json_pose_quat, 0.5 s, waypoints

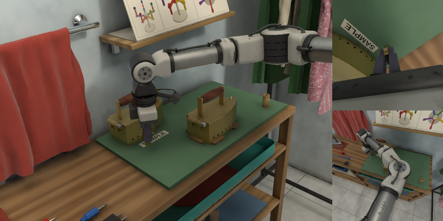R 572 539 74, 10 3 -99, -99 -8 -10, 7. Base. Camera -264 554 603, 88 -8 -47, -13 -99 -7
{"arm": {"position": [0.572, 0.539, 0.074], "rotation": [0.046, -0.735, 0.677, -0.026], "gripper": 0.007}, "base": [0.000, 0.000, 0.000]}

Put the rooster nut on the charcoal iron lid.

{"arm": {"position": [0.674, 0.385, 0.166], "rotation": [0.059, -0.854, 0.516, -0.029], "gripper": 0.000}}
